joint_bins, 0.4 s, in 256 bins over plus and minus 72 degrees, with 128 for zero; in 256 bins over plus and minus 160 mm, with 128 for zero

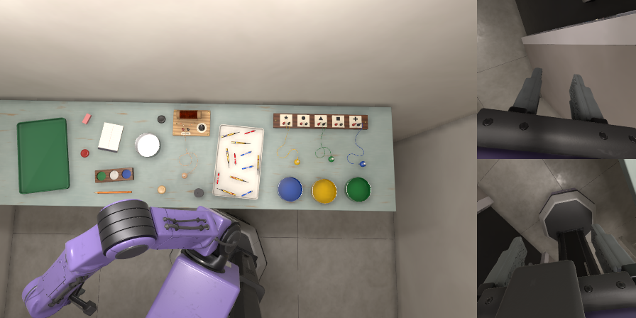R joints 152 -3 53 108 -7 -64 82, 356 51 207, 0 0 -100, 0 -100 0, 94. L joints 155 -12 -37 98 16 -82 -2, 406 496 318, -30 42 -86, 2 90 44, 40. Torso joints 724. Base. Camera 70 -345 1169, 5 -12 -99, -89 -46 1

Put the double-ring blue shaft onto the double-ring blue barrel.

128 128 128 128 128 128 128 255 128 128 128 127 128 128 128 109 128 128 128 110
